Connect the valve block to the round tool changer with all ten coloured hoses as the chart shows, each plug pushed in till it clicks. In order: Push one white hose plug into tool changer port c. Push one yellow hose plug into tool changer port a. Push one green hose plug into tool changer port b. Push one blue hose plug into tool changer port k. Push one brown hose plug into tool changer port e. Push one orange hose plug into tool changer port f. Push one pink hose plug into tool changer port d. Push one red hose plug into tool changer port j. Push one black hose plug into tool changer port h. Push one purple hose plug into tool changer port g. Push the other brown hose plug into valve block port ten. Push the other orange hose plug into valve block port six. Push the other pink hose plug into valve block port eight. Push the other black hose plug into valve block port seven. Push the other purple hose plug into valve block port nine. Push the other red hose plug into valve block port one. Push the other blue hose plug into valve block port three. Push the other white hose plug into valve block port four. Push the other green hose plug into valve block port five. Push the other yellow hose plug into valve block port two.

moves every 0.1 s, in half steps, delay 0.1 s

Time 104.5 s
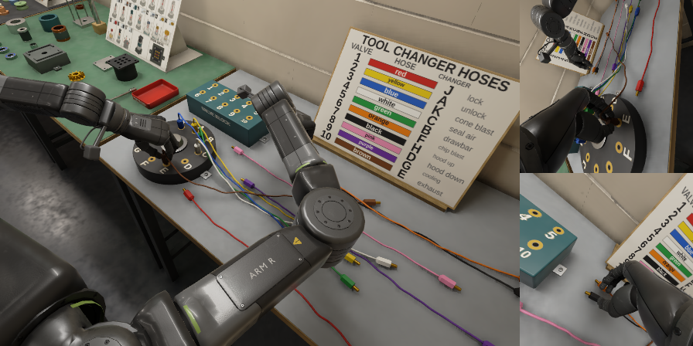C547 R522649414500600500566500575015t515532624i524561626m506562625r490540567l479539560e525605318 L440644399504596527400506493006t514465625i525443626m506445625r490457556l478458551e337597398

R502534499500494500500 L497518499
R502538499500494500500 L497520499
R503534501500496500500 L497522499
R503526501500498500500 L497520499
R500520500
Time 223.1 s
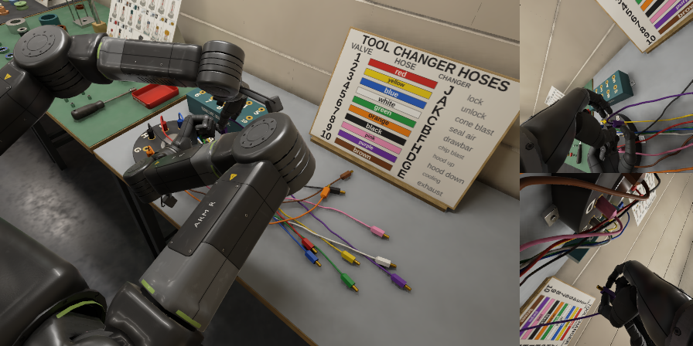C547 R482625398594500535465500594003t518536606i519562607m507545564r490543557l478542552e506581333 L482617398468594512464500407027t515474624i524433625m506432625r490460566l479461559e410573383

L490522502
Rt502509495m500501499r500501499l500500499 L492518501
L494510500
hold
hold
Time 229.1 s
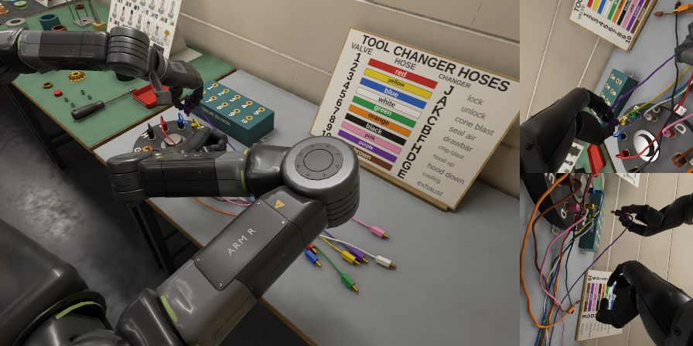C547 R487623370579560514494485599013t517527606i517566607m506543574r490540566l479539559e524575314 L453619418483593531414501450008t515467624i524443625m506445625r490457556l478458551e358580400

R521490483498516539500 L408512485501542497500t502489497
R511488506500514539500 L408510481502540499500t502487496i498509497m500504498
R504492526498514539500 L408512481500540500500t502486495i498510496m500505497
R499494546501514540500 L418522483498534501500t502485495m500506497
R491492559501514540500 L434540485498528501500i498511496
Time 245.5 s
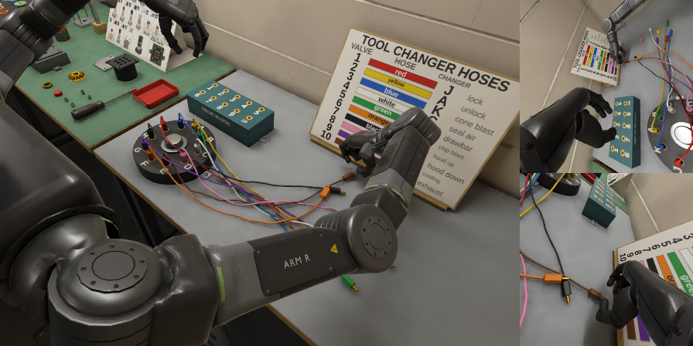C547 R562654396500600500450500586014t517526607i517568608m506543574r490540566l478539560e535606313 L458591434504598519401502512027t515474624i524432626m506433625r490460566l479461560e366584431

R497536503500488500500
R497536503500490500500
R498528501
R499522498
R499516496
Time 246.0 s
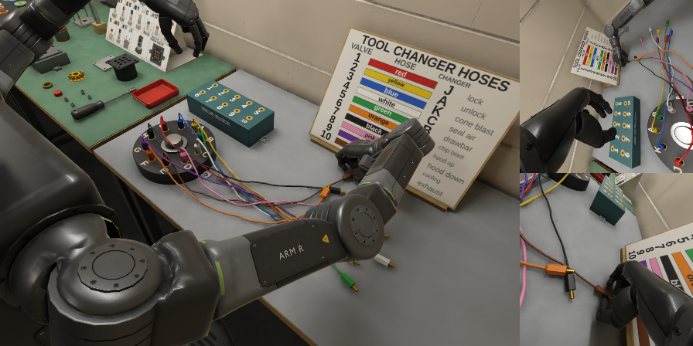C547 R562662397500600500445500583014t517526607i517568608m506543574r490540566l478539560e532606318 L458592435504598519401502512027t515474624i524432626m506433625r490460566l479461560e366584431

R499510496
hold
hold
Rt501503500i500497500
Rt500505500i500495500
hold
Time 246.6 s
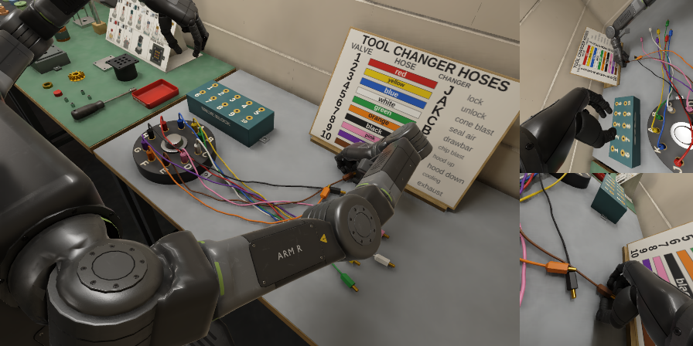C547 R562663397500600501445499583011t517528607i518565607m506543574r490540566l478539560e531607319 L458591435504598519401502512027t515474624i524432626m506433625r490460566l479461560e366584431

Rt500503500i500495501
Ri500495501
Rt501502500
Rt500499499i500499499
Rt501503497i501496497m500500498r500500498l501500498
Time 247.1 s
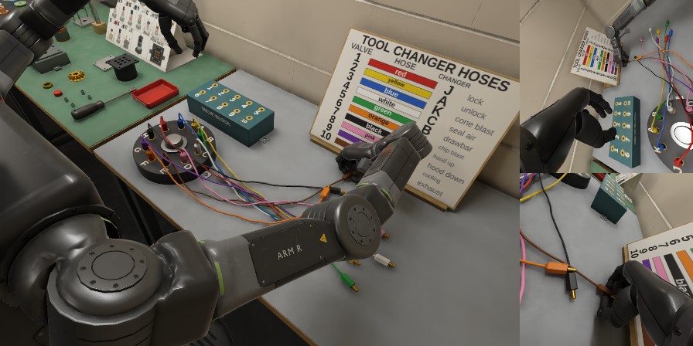C547 R562663397500600501445500583007t517530606i518560608m507543574r490540566l478539560e531607319 L458591435504598519401502512027t515474624i524432626m506433625r490460566l479461560e366584431

R500500496t501507496i502493496m500500497r500500497
Rt501508497m500500497r500500497l501500497
Rt500508497i501492497m500500497r500500497
Rt500508497m500500497r500500497l501500497
Ri501492497m500500497r500500497
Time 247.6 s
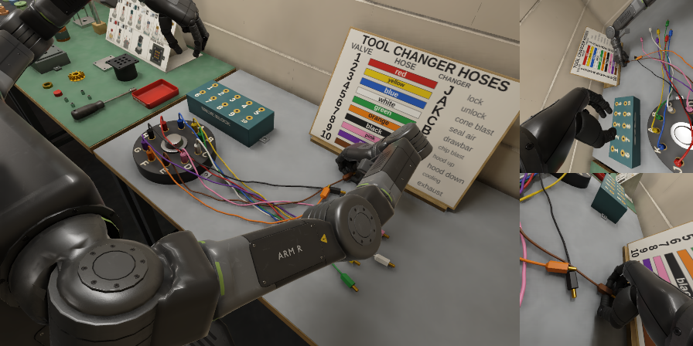C547 R562663397500600500445500583004t518533606i518559607m507544569r490540561l479539555e531607318 L458591434504598519401502512027t515474624i524432626m506433625r490460566l479461560e366584431

Rt501508496m500500497r500500497l500500498
Rm500500497r500501497l500500498
hold
R497494499m500500497l500501498 L501498497500502500500
R495486498r499501498 L507500495502506499500
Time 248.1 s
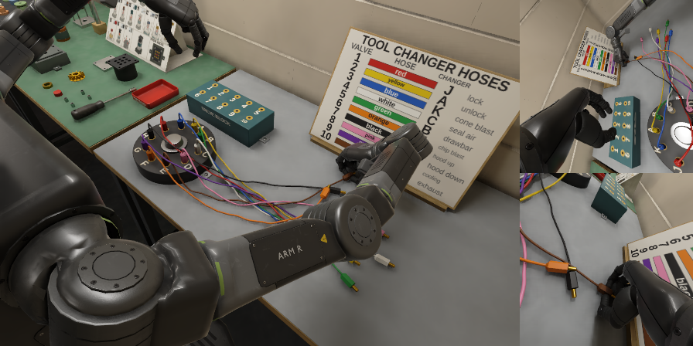C547 R562663397500600500445500583003t518533606i519559607m507544565r491541558l479540552e531607318 L458591434505598519401502512027t515474624i524432626m506433625r490460566l479461560e366584431

R492474497 L516500491502512499500
R488466496m500501499r499501499l500501499 L527502487504518499500
R478456498501500502500 L538504483504526499500
R466444501502504506500e518496469 L548506479506534498500
R460444503503508514500r500502499l500501499 L553506477507538497500
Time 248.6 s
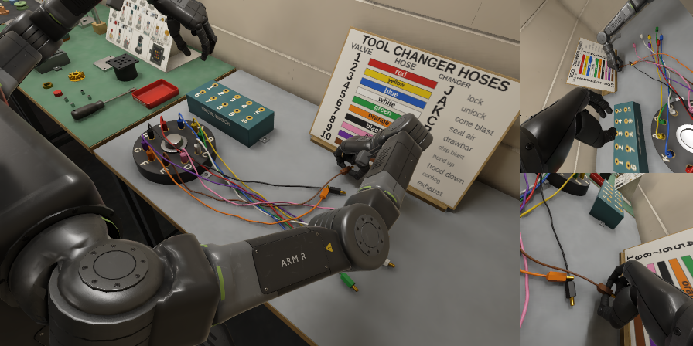C547 R558655397499600501446499584004t518533606i519559607m507544563r490542556l478541551e534607313 L466593432509597520404503529027t515474624i524432626m506433625r490460566l479461560e373585432

R465456503504516522500 L555506476507538497500
R471472507506520530500 L554508478507538497500
R473478509506524532500 L554508478505538496500
R473478509507524534500 L554508478507538495500
R473478507507524534500 L553508477507538497500
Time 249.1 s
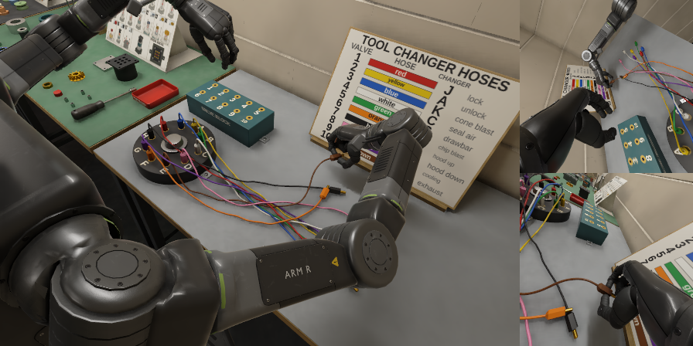C547 R549646400474596508465482592004t518533606i519559607m507544563r490543556l478542551e535610308 L481595426520596521421503562027t515474624i524432626m506433625r490460566l479461560e387587431

R475478508509524533500 L553506477507540497500
R473480509508524531500 L554506478506540498500
R473480507506524532500 L558510473505536496500
R471480507506522532500 L567514463506532498500
R473480507507522534500 L569518451506524498500
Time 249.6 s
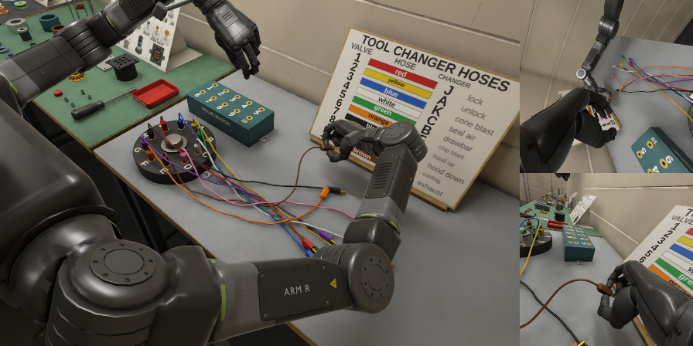C547 R542642402454587520488471595004t518533606i519559607m507544563r490543556l478542551e534617303 L495598420527594519442501581027t515474624i524432626m506433625r490460566l479461560e403587428

R473480507509522533500 L563520447e557496481
R473480507506524532500 L548518453501504497500
R469478508506524532500 L532512466
R467480509506524532500 L514504481
R469480508509524533500e487528473 L504502494
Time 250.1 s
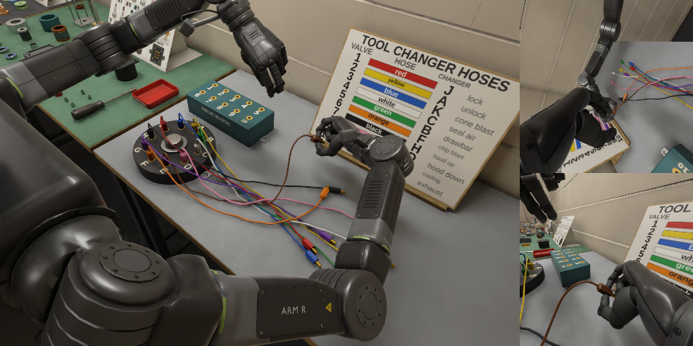C547 R534636405437568537518466592004t518533606i519559607m507544563r490543556l478542551e531624296 L506602410529594518447500585027t515474624i524432626m506433625r490460566l479461560e412587425

R469482508509524533500
R469482508506524532500
R469482508506522532500
R469480508506522532500
R469482508508524531500
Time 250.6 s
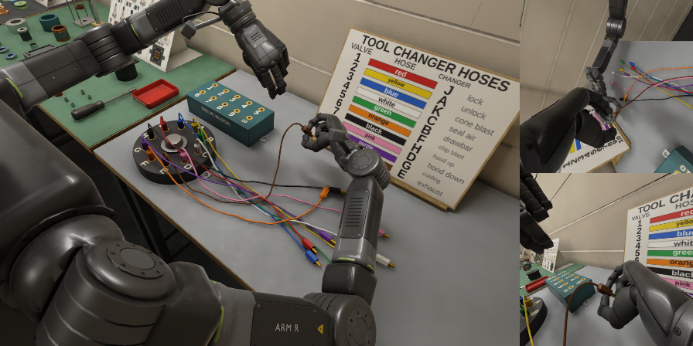C547 R528632408430549553542469585004t518533606i519559607m507544563r490543556l478542551e528631289 L507602410529594518447500585027t515474624i524432626m506433625r490460566l479461560e413587425

R469482508506524532500
R467482509506524532500
R467480509507524534500
R467482509508524531500
R466482507506524532500
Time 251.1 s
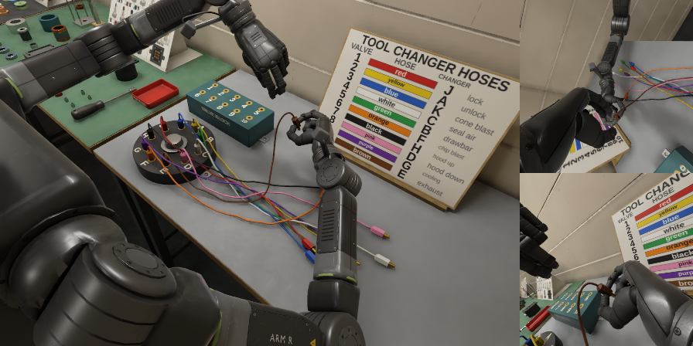C547 R520627411433524571568480571004t518533606i519559607m507544563r490543556l478542551e525635284 L507602410529594518447500585027t515474624i524432626m506433625r490460566l479461560e413587425

R462480509508522531500
R461480509509522533500
R465482510508522531500
R473484507505520528500
R481486506504516522500
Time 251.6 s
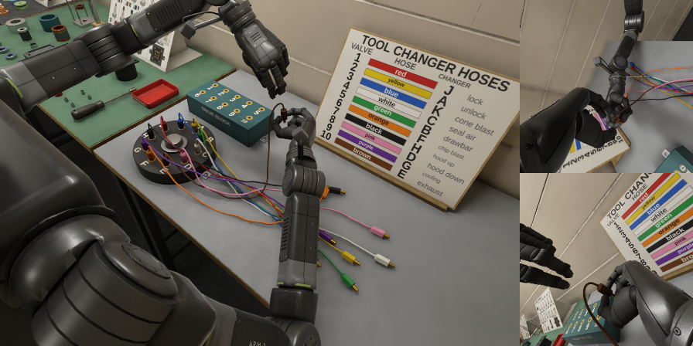C547 R513622414443503582582496557004t518533606i519559607m507544563r490543556l478542551e506649288 L506602411529594518447500585027t515474624i524432626m506433625r490460566l479461560e413587425

R486490503502512516500
R492494501
Rt501509496i501490496
hold
R497498499
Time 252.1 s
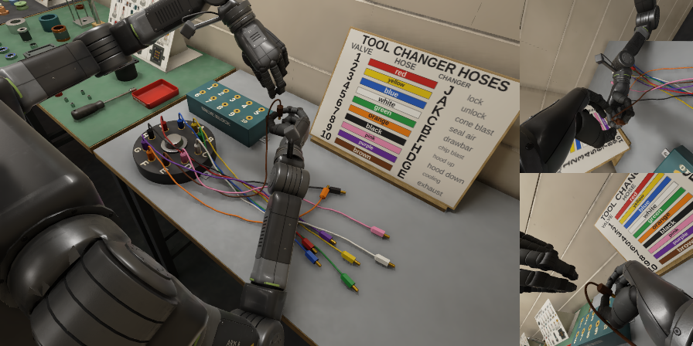C547 R512621414446500584584500554004t518533607i518558607m507544563r490543556l478542551e497653291 L507602411529594518447500585027t515474624i524432626m506433625r490460566l479461560e413587425

hold
hold
hold
L496498500
hold
hold
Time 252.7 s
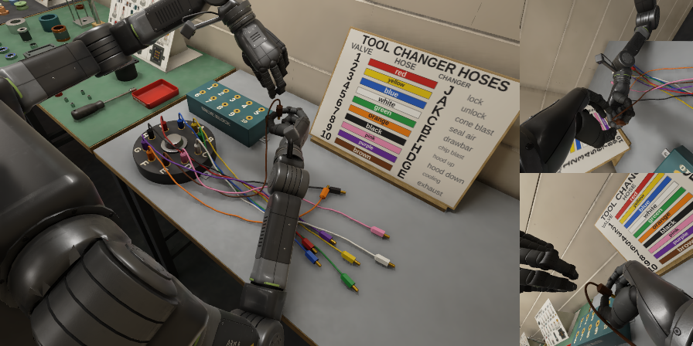C547 R511621414446500584584500554004t518533607i518558607m507544563r490543556l478542551e497653291 L506602411529594518447500585027t515474624i524432626m506433625r490460566l479461560e412588425

hold
hold
hold
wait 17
R499498498498502501500
R499498498494502500500
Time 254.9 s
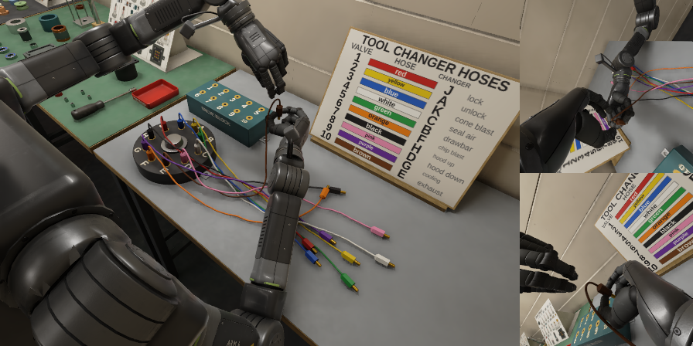C547 R512621414447500585585500553004t518533607i518558607m507544563r490543556l478542551e497653291 L506602411529594518447500585027t515474624i524432626m506433625r490460566l479461560e412588425

R499498496487500499500 L503504497
R499496496482500499500 L507512495
R499496498485500500500e510494509 L517526493
R499498498489500500500 L521532494
L520534496
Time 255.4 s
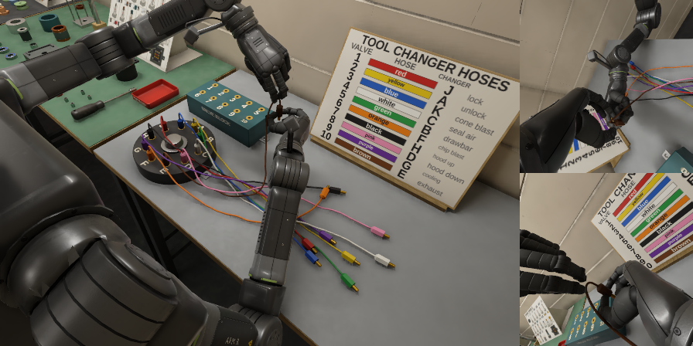C547 R512621414447510584585506553004t518533607i518558607m507544563r490543556l478542551e497653293 L509606410529594518447500585027t515474624i524432626m506433625r490460566l479461560e414590423

R497496499497500499500 L514530499
R497496499 L509528501
L507524501500500500500
L504522505
L503518503
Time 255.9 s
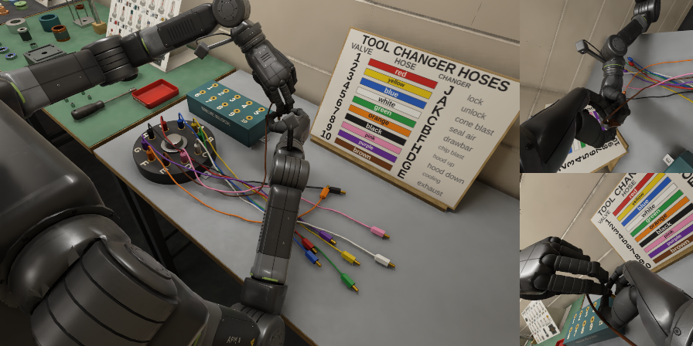C547 R512621414447511584585506553004t518533607i518558607m507544563r490543556l478542551e497653293 L512614411529594518447500585027t515474624i524432626m506433625r490460566l479461560e416593422

hold
hold
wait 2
L500498500
Li500502500m500501500
L499498498t500496500i500506500m500504500
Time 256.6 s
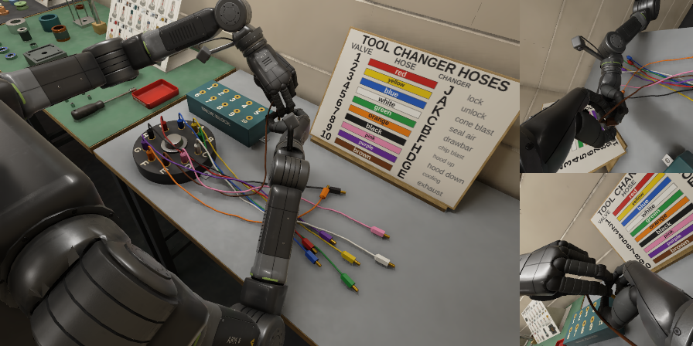C547 R512621414447511584585506553004t518533607i518558607m507544563r490543556l478542551e497653293 L512615411529594518447500585027t515474624i524432626m506433625r490460566l479461560e416594422

hold
Lt500496500i500506500m500505500
Lt500496500i500506500m500505500
Li500506500m500505500
Lt500497500i500506500m500505500
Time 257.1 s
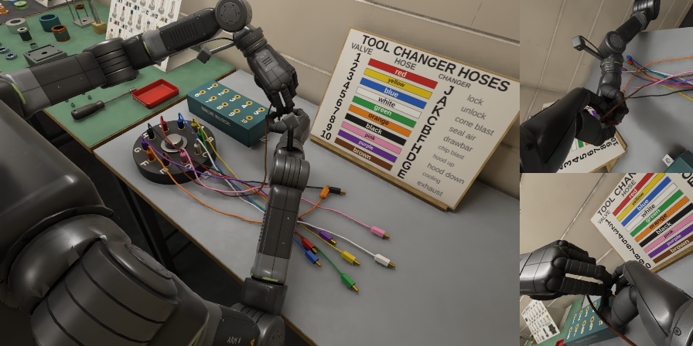C547 R512621414447511584585506553004t518533607i518558607m507544563r490543556l478542551e497653293 L513615411529594518447500585013t515469624i524442626m506440625r490460566l479461560e416594422

Lt500501500i500502499m500505500
Lm500505500
Lt500495499i499505499m500501499
Lt501487497i498507498m500502498r500500498l500500498
Lt501485496i498508498m500503497r500500497l501500497
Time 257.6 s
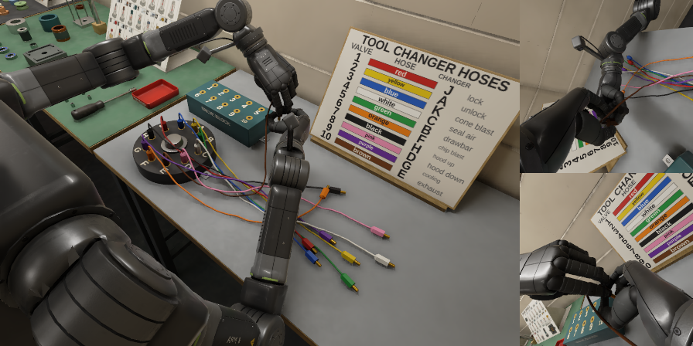C547 R512621414447511584585506553004t518533607i518558607m507544563r490543556l478542551e497653294 L513615411529594518447500585010t515468624i524444626m506443625r490460565l479461559e416594422

Lt501487496
Li498509497m500505497r500500497l501499497
Lm500505498r500500497
Ll500500498
Lr500500497l500500498
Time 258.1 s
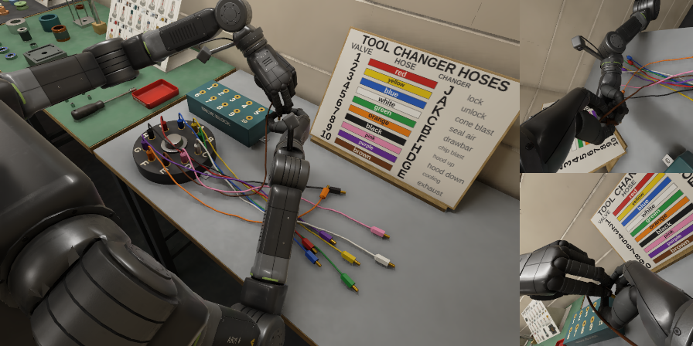C547 R512621414447511584585506553004t518533607i518558607m507544563r490543556l478542551e497653294 L512615411529594518447500585009t515467624i524444626m506443625r490460561l479460555e416594422

hold
Lr500499497l500499498
hold
hold
Lr500499499l500499499
hold
hold
Lr499499499l500499499
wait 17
Lt503488497m499506498r500499500
hold
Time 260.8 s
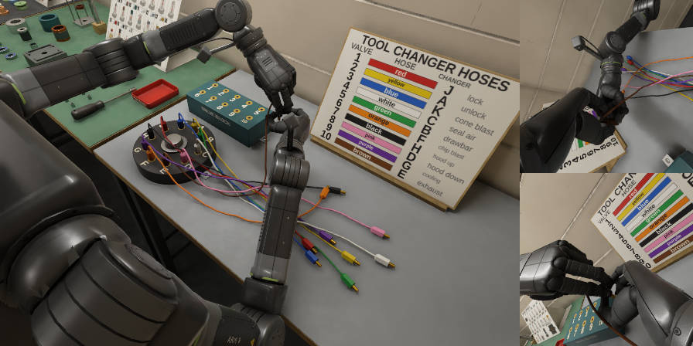C547 R512621414447511584585506553004t518533607i518558607m507544563r490543556l478542551e497653294 L513615411529594518447500585009t515467624i524444626m506443625r490457556l478458551e416594422

hold
hold
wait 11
Lt501488496m500504497
hold
hold
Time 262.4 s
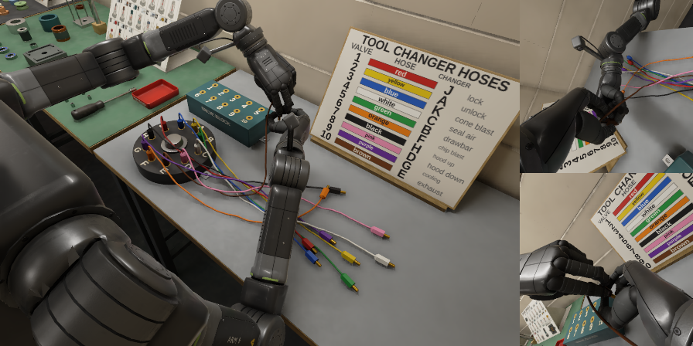C547 R512621414447511584585506553004t518533607i518558607m507544563r490543556l478542551e497653293 L512615411529594518447500585009t515467624i524444626m506443625r490457556l478458551e416594422

hold
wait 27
Lm500504499
hold
Rt501510495
Rt501505498i501495497m500500502r500499502l500499501
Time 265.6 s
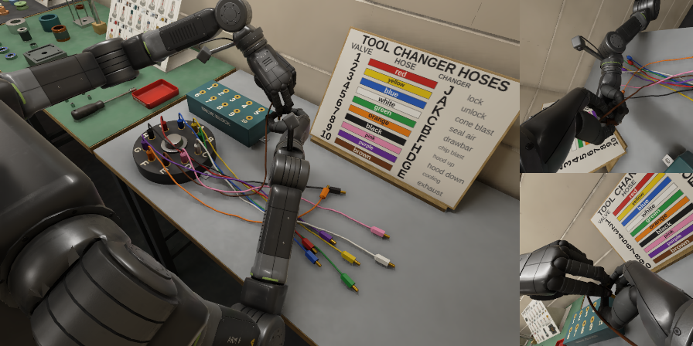C547 R512621414447511584585506553004t518533607i518558607m507544563r490543556l478542551e497653294 L513615411529594518447500585009t515467624i524444626m506443625r490457556l478458551e416594422

Rt500497499i500505500m500500506r500499504l501499503
Rt499490499i498513500m500499509r500497507l501497506
Rt499491500i498514501m500499508r500499505l501499505
Rt499491501i498510500m500500505l500499503
Rt500496500i500503500r500500502l500500502
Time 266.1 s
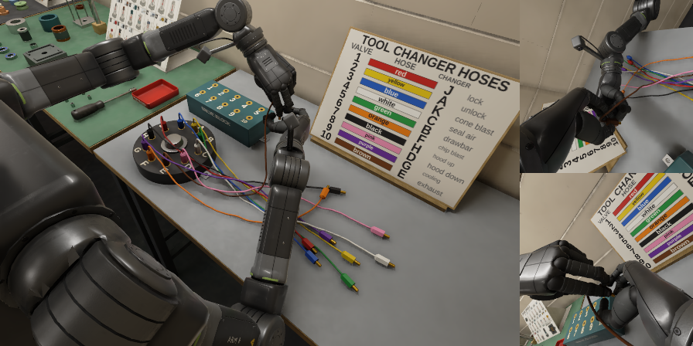C547 R512621414447511584585506553020t517523607i517572608m507543573r490541562l478539557e497653293 L513615411529594518447500585008t515467624i524444626m506443625r490457556l478458551e416594422

Rr500500502
Rr500500502l501500502
Rr500500502
Rl500500502
Rl500500501
Rr500499501
hold
R499498498 L497496499
R504498490 L497488499
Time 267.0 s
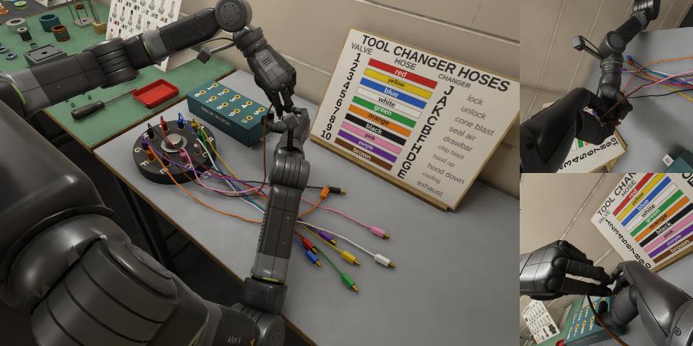C547 R512621414447511584585506553022t517521606i517572608m507544574r490540566l479539560e497653293 L512615411529594518447500585008t515467624i524444626m506443625r490457556l478458551e416594422

R511498478 L497478499
R520498464 L499468498
R528496452499498498500 L497462499500498500500
R531498453499492492500 L494468507500490500500
R529500460498486484500 L488478513500482500500
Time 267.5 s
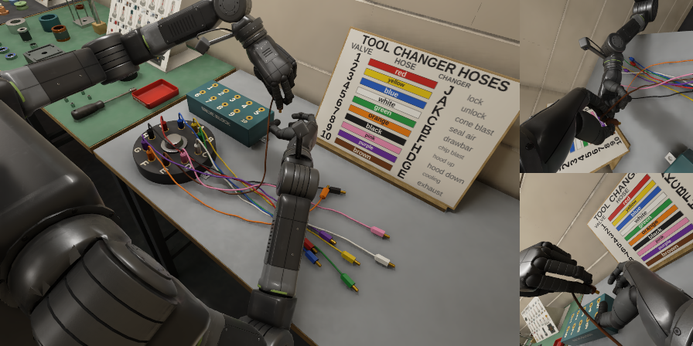C547 R517621405446513583584505554022t517521606i517572608m507544574r490540566l479539560e503651285 L512609411528594519445500583008t515467624i524444626m506443625r490457556l478458551e416590422

R526500473497480475500 L483496522500474500500
R522502480497474471500 L478504526500468500500
R520502486496472469500 L476510531500462500500
R519502484496472467500 L476508531500460500500
R519500484496474467500 L474508532500460500500
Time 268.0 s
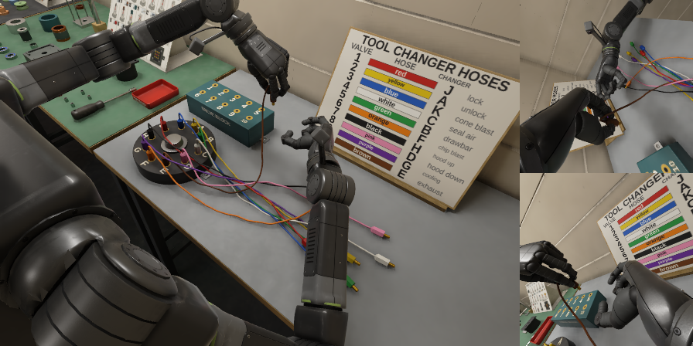C547 R523623399434531569568486572022t517521606i517572608m507544574r490540566l479539560e523637276 L507610419521594527422500562008t515467624i524444626m506443625r490457556l478458551e409591426

R517500484496474467500 L474508532500462500500t501489497m500505497e464500512
R516502485496472467500 L475508534500462500500e466498511
R516502485496472467500 L475508534500462500500
R516502485496472467500 L475508534500460500500
R516500485496472467500 L477508533500460500500
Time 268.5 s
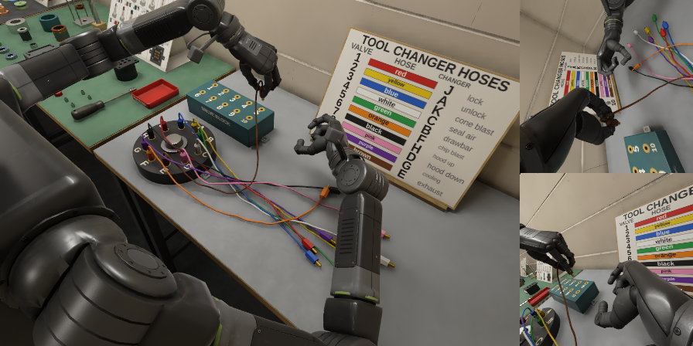C547 R527625395432552551545474586022t517521606i517572608m507544574r490540566l479539560e530630277 L501612428511594532406500533008t515467624i524444626m506444625r490457556l478458551e401591428

R517502484494472468500 L477508533500462500500
R516502485494474468500 L477510533502462499500
R516502487496474467500 L475512534502462499500
R514502486496474467500 L476514531500462500500
R516502485496472467500 L479528523500470500500
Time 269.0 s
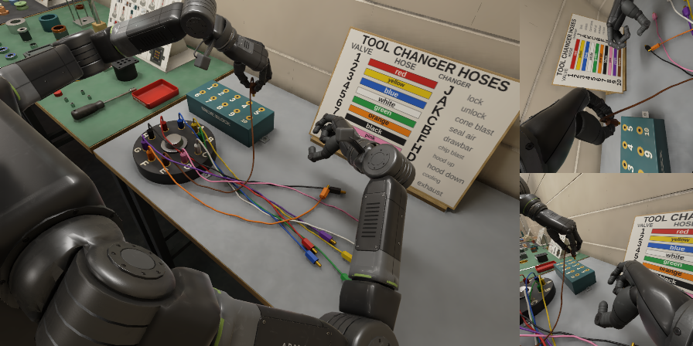C547 R532627391439572534516469594022t517521606i517572608m507544574r490540566l479539560e534624282 L495616436501594534400500501008t515467624i524444626m506444625r490457556l478458551e397592429

R514502486494472468500 L485548517501478502500
R514502486496472467500 L490562508501488502500
R514504486496472467500 L494566500500494500500
R513504484496474467500 L495552498
R513502484494474468500 L496536495e493512499
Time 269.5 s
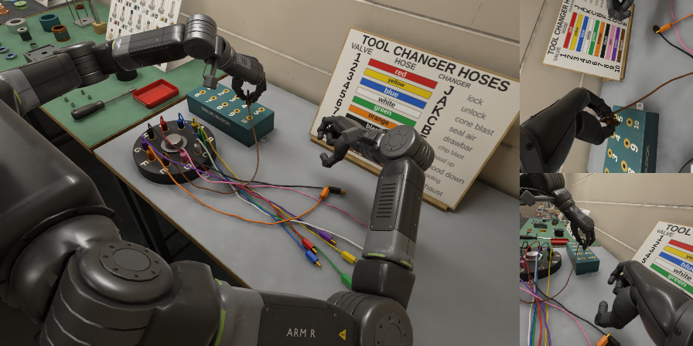C547 R536629388453586520489472595022t517521606i517572608m507544574r490540566l479539560e537618287 L494629438497594534400500493008t515467624i524444626m506444625r490457556l478458551e395599428

R513502484494474468500 L497516497
R513502484496472467500
R511506485496472467500
R511504485496472467500
R511504485496474467500
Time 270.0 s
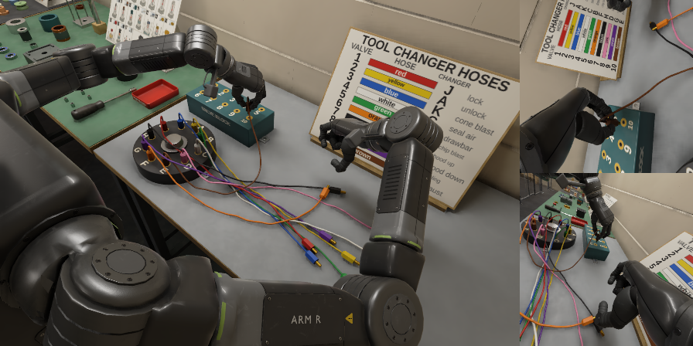C547 R541631383475597507461483590022t517521606i517572608m507544574r490540566l479539560e539612290 L494631437498594534400500493008t515467624i524444626m506444625r490457556l478458551e394599428

R513504484496474467500
R511506485495476472500 L497498499
R509502486496478474500
R506502489497484482500
R503500492499490487500
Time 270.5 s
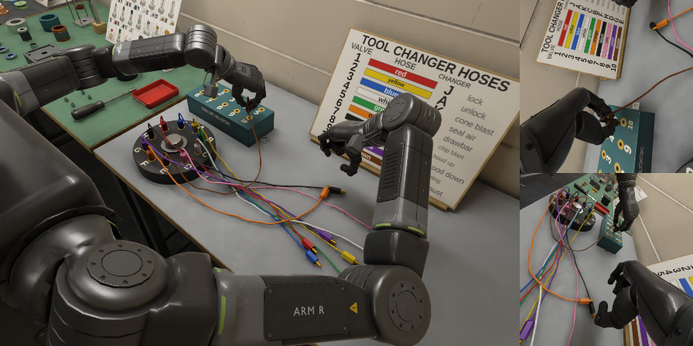C547 R545632380497600501442498581022t517521606i517572608m507544574r490540566l479539560e541609292 L494631437498594534400500493008t515467624i524444626m506444625r490457556l478458551e394599428

R500500496500494494500
R497498499
hold
hold
hold
hold
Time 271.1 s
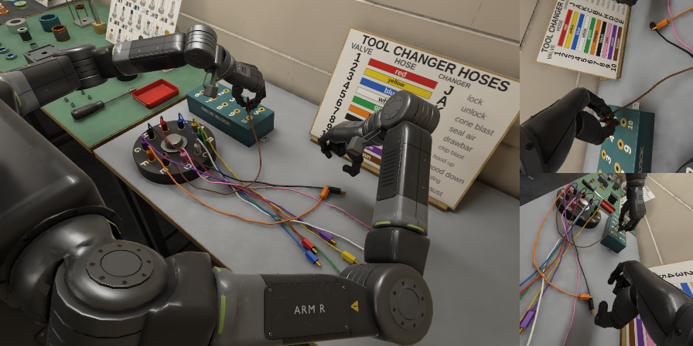C547 R545633379500600501440499580022t517521606i517572608m507544574r490540566l479539560e541608292 L494631437498594534400500493008t515467624i524444626m506444625r490457556l478458551e394599428

Li499508497m500504499
hold
R496498500
hold
hold
hold
